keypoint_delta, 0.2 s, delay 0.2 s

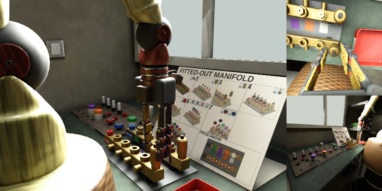R 24 260 542, 0 100 1, 70 1 -71, 37. Base. Camera 1215, -1 22 97, 100 3 0

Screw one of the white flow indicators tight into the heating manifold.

R500489501500500499500500499 B500500500
